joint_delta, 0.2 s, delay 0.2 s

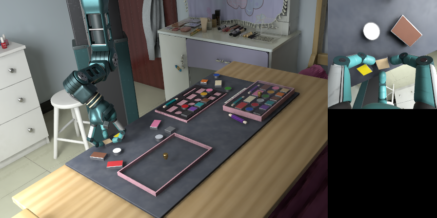R joints 26 -6 108 41 -100 98, 348 -51 18, 0 0 -100, -43 -90 0, 39, tips 0 -27 137, 24 14 137, -24 14 137. Torso joints 734. Base. Camera 1492 -46 730, -87 16 -47, 23 97 -10

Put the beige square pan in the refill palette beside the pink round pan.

R500500494499505496478t500505498i492496497m507496498 B500500500
